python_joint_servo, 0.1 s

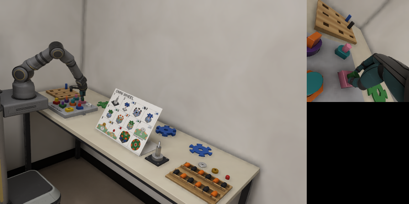R joints 48 44 35 111 49 18 -113, 499 -26 865, 6 3 -100, 74 67 7, 5, tips 16 26 104, 15 50 106, 5 38 53. Torso joints 588. Base. Camera -680 -1651 1597, 74 58 -33, 65 -75 13
arm.servo_j([0.841, 0.776, 0.610, 1.943, 0.848, 0.307, -1.970])
arm.gripper.move(0.005)
arm.move_thumb(0.016, 0.026, 0.104)
arm.move_index(0.015, 0.050, 0.106)
arm.move_middle(0.005, 0.038, 0.053)
torso.move(0.588)
base.move(0.000, 0.000, 0.000)

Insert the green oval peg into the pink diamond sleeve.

arm.servo_j([0.840, 0.762, 0.609, 1.948, 0.848, 0.314, -1.961])
arm.gripper.move(0.008)
arm.move_thumb(0.016, 0.024, 0.104)
arm.move_index(0.015, 0.051, 0.106)
arm.move_middle(0.006, 0.037, 0.054)
